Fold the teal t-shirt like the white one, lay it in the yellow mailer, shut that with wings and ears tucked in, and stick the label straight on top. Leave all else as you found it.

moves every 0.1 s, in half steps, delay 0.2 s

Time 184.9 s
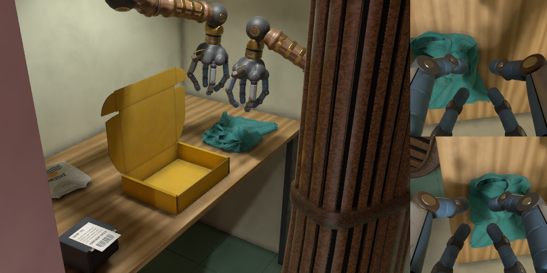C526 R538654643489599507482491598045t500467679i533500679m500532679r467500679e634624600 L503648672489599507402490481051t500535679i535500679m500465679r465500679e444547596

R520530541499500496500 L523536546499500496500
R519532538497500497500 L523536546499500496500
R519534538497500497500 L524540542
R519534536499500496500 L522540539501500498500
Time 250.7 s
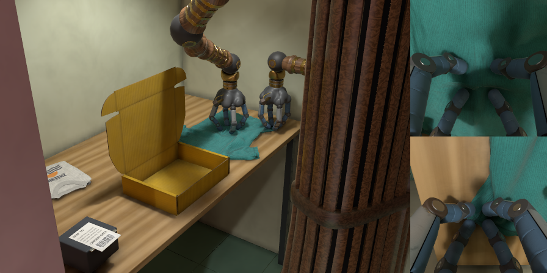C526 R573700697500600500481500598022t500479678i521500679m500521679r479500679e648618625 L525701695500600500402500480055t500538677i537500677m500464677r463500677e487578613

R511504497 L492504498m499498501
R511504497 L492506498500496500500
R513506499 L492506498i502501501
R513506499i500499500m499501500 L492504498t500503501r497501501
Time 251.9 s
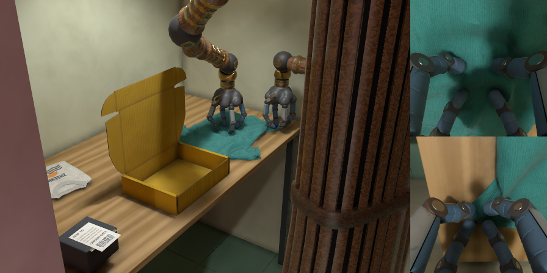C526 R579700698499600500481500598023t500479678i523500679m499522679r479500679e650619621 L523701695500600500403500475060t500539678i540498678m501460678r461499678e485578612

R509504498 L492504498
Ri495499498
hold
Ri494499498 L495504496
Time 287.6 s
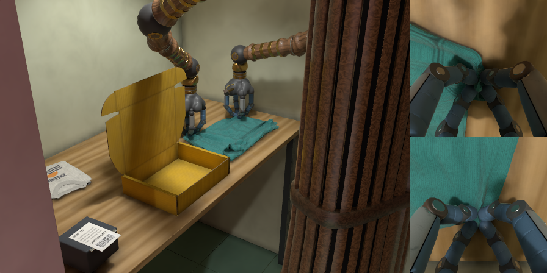C526 R537702728500600500481500598008t500485674i513500674m500513674r486500674e610592663 L483702683498600498402497481008t500515674i514500673m500487673r486500673e463569603

Rt500516490m500476483r525500482
Ri476501483 Lm500523484
hold
R502504499 Lr524500483
hold
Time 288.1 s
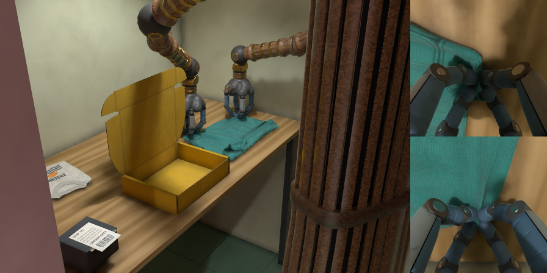C526 R537702728500600500481500598007t500486674i512500673m500513673r487500674e610592663 L483702683498600498402497481007t500514674i513500673m500487673r486500673e463569603

Lm500524483
R502502499
hold
L505506497
hold
L503504497
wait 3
R503500497501500502500 L505498495500500500500
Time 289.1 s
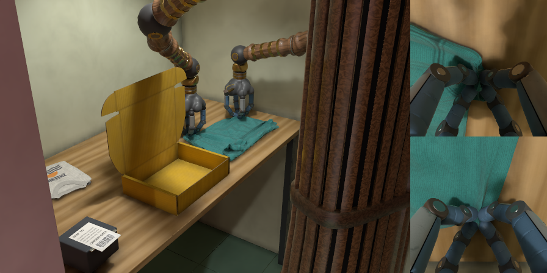C526 R537702728500600500481500598007t500486674i512500673m500513673r487500674e609592663 L483702683498600498402497481007t500514674i513500673m500487673r486500673e463569603

R503496497 L510490494501500502500
R505494495503500505500 L510484494503500505500
R505492495505500505500 L508480494503500505500t500485490
R505490495505500505500 L510478492503500505500
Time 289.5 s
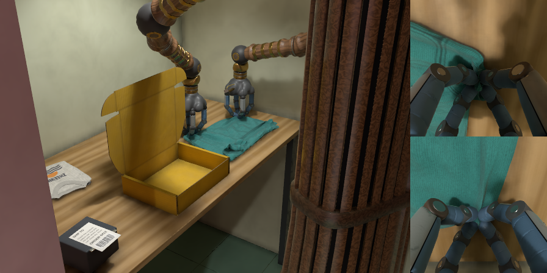C526 R538701728498600501481499598007t500486674i512500673m500513673r487500674e613594662 L484700683496600499402496481007t500514674i513500673m500488673r486500673e462567603

R504490493503500505500 L513478491503500505500
R505490495503500505500 L513478491503500505500
R505490495505500505500 L513478491502500507500
R508490494504500507500 L515478492504500507500
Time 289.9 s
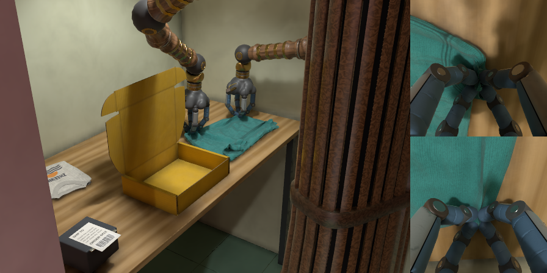C526 R538699728494600504481495598007t500486674i512500673m499513673r487500674e618597659 L486696681492600501402492481007t500514674i513500673m500488673r486500673e458564602

R508490494504500507500 L517480490504500507500e496486507
R507490496504500507500 L518480488504498507500e499486510
R508492494504500507500 L518482488502500507500
R508492494507500506500 L518484486502500507500
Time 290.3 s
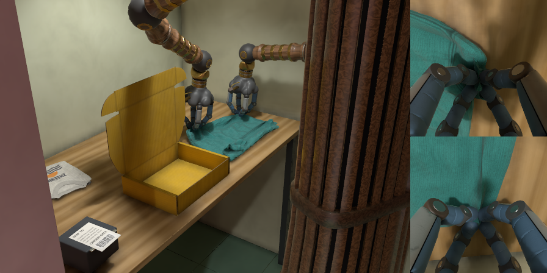C526 R539698727490599506482492598007t500486674i512500673m499513673r487500674e623601657 L489692680487599504403488481007t500514674i513500673m500488673r486500673e457562602

R508494492507500506500 L521486485504500507500
R508494494504500507500 L524486482504500507500
R508494492504500507500 L526486482504500507500
R510494492506500508500 L528486481504500509500
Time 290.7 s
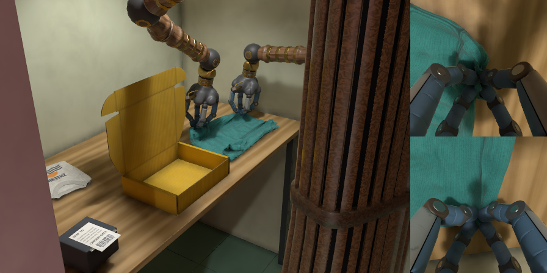C526 R540697726485598510482487598007t500486674i512500673m499513673r487500674e628605652 L493689677482598507403483480007t500514674i513500673m500488673r486500673e456559603

R509496490506500508500 L528488481504500509500
R511494491506500508500 L529490479504500509500
R513494491506500508500 L529490479504500507500e513500514
R513496491504500507500 L529494479504500507500
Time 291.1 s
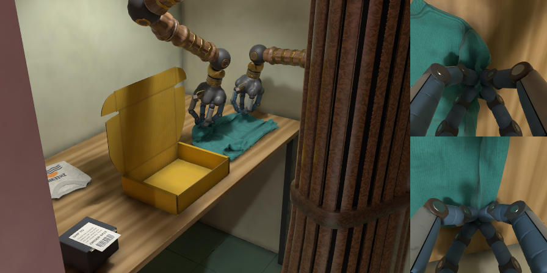C526 R542695725478596515483481597007t500486674i512500673m499513673r487500674e634610644 L499686673475596510405477479007t500514674i513500673m500488673r486500673e457559604

R511496491504500507500 L528496481506498510500
R511498491506500508500 L528498481504498509500
R513498491506500508500 L526500482504500509500
R511498491506500508500 L524502482504500507500
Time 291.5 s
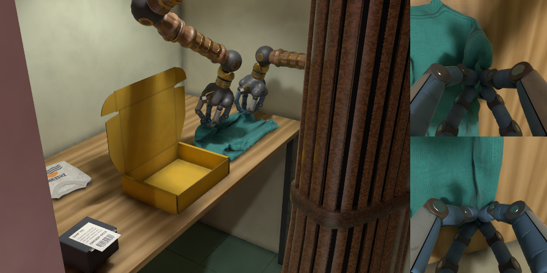C526 R545695723473594518485477596007t500486674i512500673m499513673r487500674e637614637 L505685669469594513407472478007t500514674i513500673m500488673r487500673e459560606

R511498491504500507500 L524504482504500507500
R508498492504500507500 L522506481504500509500
R508500492504500507500 L522508479504500507500
R508500492507500506500 L522510481504500507500
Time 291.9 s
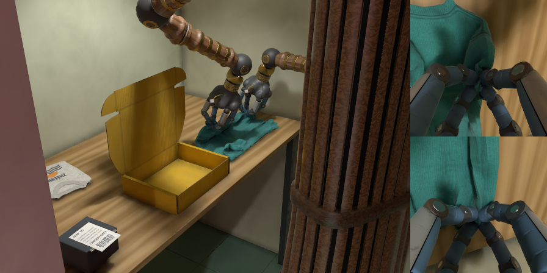C526 R547694722467592522486473595007t500486674i512500673m499513673r487500674e639617630 L509686665463591516408467477007t500514674i513500673m500488673r487500673e463562608

R511502491507500506500m501476483 L521510483504500507500e523512513
R508500492505500505500 L519510483504500507500
R508500494505502505500 L517510482504500507500
R508500494505502505500 L517512484504500507500
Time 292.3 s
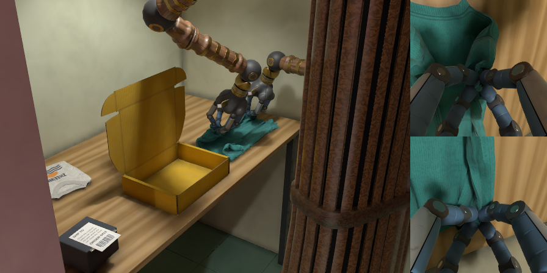C526 R548695721463589525487468594007t500486674i512500673m499513673r487500674e640619622 L514688662458589519410463476007t500514674i513500673m500488673r487500673e467565610

R507500491503500505500 L516512486503500505500
R506500493503500505500 L514512487503500505500
R506502493505500505500 L514512485503500505500
R508502494 L512512487503500505500
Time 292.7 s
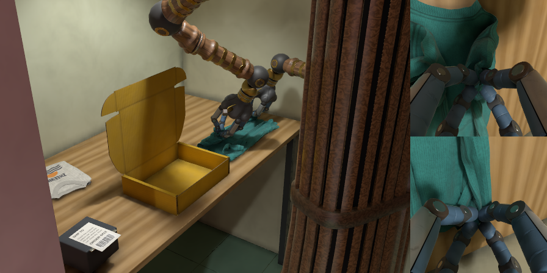C526 R549695720460587527489466593007t500486674i512500673m499513673r487500674e639621616 L517691659454586521412460475007t500514674i513500673m500488673r487500673e472569610

R506500493501500502500 L509510490503500505500
R503498497501500502500 L506506493
hold
hold
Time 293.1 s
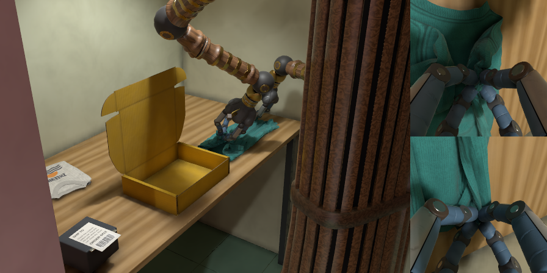C526 R550695719457586529490464593007t500486674i512500673m499513673r487500674e638622613 L519693657452585523413458474007t500514674i513500673m500488673r487500673e475572611

hold
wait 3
R503500497 L501500496
R505500495501500502500 L504502495502500501500
R506500493 L506504493503500503500
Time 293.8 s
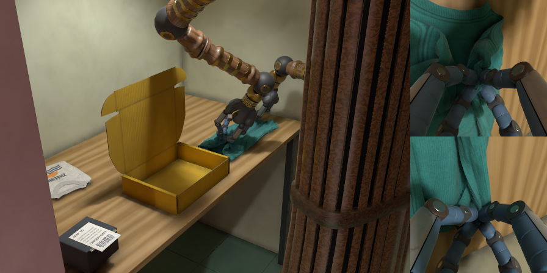C526 R551696719457586529490464593007t500486674i512500673m499513673r487500674e638622612 L519693657452585523413458474007t500514674i513500673m500488673r487500673e475572610

R507500491 L506504493
R508500492502500501500 L504504493503500503500
R508500492 L504504493503500503500
R508500492501500502500 L506506493503500503500
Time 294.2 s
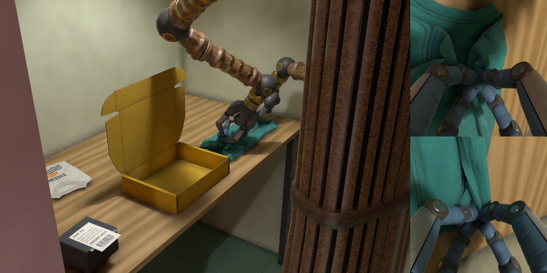C526 R552696718456585530490463592007t500486674i512500673m499513673r487500674e637623609 L520694656450583524414457473007t500514674i513500673m500488673r487500673e477574610

R508500492 L505504495
R506500493 L506504493502500501500
R505500495502500501500 L504502495502500501500
L503502497
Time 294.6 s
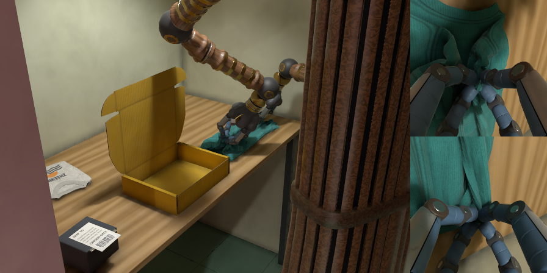C526 R554696717455584530491462592007t500486674i512500673m499513673r487500674e636623605 L521695656449582526415456472007t500514674i513500673m500488673r487500673e478575610

R501498496 L501500496
hold
hold
hold
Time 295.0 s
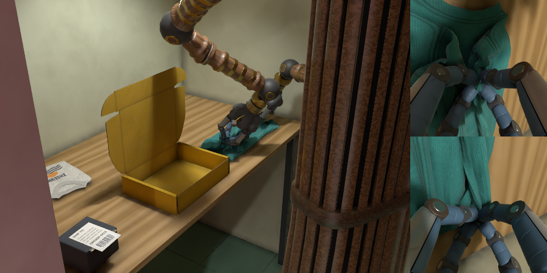C526 R554696717455584531491461592007t500486674i512500673m499513673r487500674e636623604 L522696655449582526415456472007t500514674i513500673m500488673r487500673e479576610

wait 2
Rt500513492i480500486m501479486r522500485 Lt500487492i479500486m500520486r521500486
R501496498t500504499i493500496m501492496r509500496 L501496498t500497499i492500496m500507496r508500496
Rt500489504i512501504m501511504r489500503 L501494498t500512504i511500504m500488504r489500504
R501494498t500487504i515501505m501514505r487500504 Lt500513504i513500505m500486505r487500505
Rt500485504i518500505m500518505r483500504 L501496498t500516505i518500506m500481506r483499505
R501494496t500489502i514500503m500514503r486500503 L501496498t500510502i513500503m500487503r487500503
